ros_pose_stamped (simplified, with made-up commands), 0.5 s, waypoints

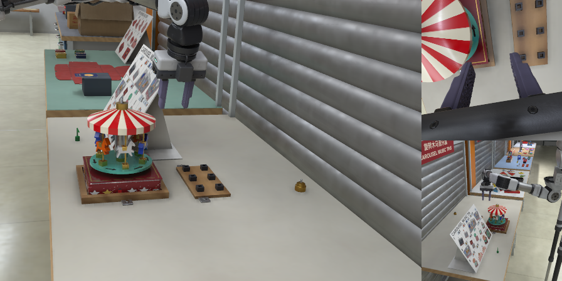R 755 -115 222, -3 29 -96, 100 9 -1, 46. Base. Camera 487 -1216 509, 30 90 -31, 95 -29 7
pose: {position: {x: 0.7547, y: -0.1149, z: 0.2223}, orientation: {x: -0.668, y: -0.730, z: -0.095, w: 0.110}}
gripper: {position: 0.0459}
base: {forward: 0.0000, left: 0.0000, turn_left: 0.000}

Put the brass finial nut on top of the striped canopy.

pose: {position: {x: 0.7684, y: -0.1173, z: 0.2162}, orientation: {x: -0.648, y: -0.750, z: -0.088, w: 0.102}}
base: {forward: 0.0002, left: 0.0001, turn_left: 0.000}
